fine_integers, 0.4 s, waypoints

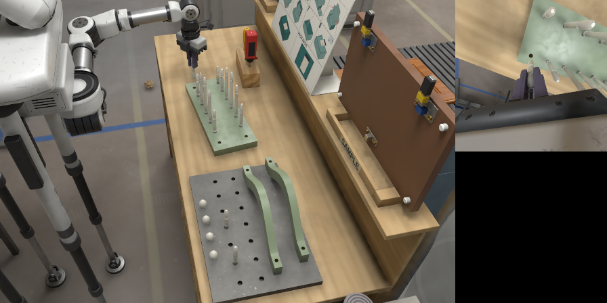R 608 396 145, 0 0 -100, 63 -78 0, 11. Camera 448 -966 1079, 15 68 -72, 98 -21 0
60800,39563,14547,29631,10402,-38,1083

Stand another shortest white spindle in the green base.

60792,39609,12634,29679,10275,-14,0
